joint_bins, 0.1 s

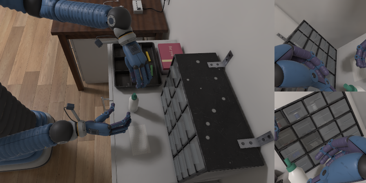R joints 10 7 -3 99 15 -22 67, 823 -200 89, 71 67 -22, 71 -68 18, 71, tips 15 -2 142, 23 84 142, 6 84 142, -10 85 137. L joints 58 9 -46 70 68 -59 -27, 893 -131 194, 13 -27 -95, -40 86 -30, 27, tips 15 -21 145, 23 -63 142, 6 -63 142, -10 -64 137. Torso joints 454. Camera 815 -547 799, 11 52 -85, 99 -11 6

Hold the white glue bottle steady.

128 128 128 127 128 129 128 154 128 128 128 128 128 128 128 128 128 128 128 128 128 128 128 128 128 128 128 61 128 128 128 128 128 128 128 128 128 128 128 128 128
